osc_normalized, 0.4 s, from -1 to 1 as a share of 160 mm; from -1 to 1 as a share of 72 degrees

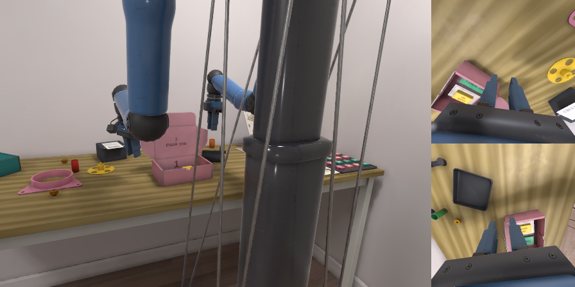R 538 -181 972, -2 6 -100, -100 2 2, 26. L 481 190 906, 14 -13 -98, 85 52 5, 26. Base. Camera -475 365 1194, 84 -47 -25, -48 -88 3

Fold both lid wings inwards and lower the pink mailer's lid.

[0.007, -0.002, 0.001, -0.002, 0.003, 0.006, 0.44, 0.298, -0.054, 0.308, 0.068, 0.077, -0.382, 0.45, 0.000, 0.000, 0.000]
